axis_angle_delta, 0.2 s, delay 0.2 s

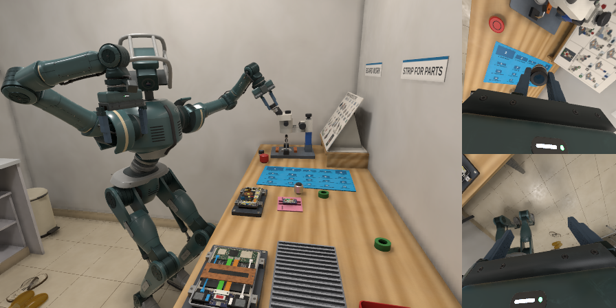R 336 -343 332, 0 0 -100, 0 -100 0, 110. L 398 477 315, 45 21 -87, 69 54 48, 32. Base. Camera 1010 -791 484, -55 78 -29, 83 56 -5

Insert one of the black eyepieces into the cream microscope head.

right position: 0.0 0.0 0.0
left position: -5.2 8.3 0.1; rotation: 0.63 -0.24 -0.74 10.1; gripper: 0.0
base: 0.0 0.0 0.0
